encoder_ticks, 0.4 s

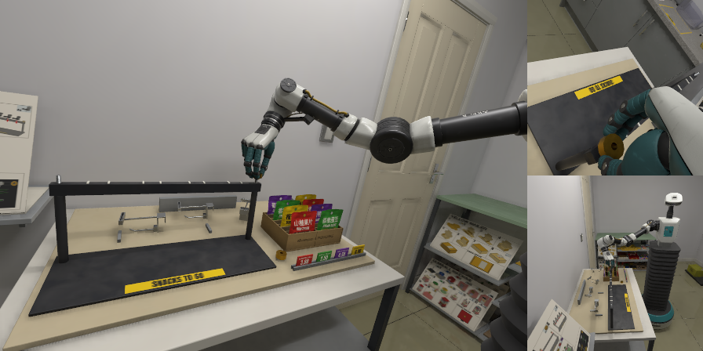R joints 50 45 54 63 -95 -61, 522 -532 1073, 0 0 -100, 73 68 0, 20, tips 15 29 124, 24 63 125, 7 65 125, -10 43 56, -22 42 51. Torso joints 454. Base. Camera 696 104 1230, -28 -93 -24, -96 25 14
2622,2559,2660,2765,970,1348,20,15,29,124,24,63,125,7,65,125,-10,43,56,-22,42,51,454,0,0,2048

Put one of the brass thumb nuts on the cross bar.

2624,2554,2656,2757,970,1346,6,16,47,119,22,54,123,6,55,121,-11,43,56,-22,42,50,454,0,0,2048
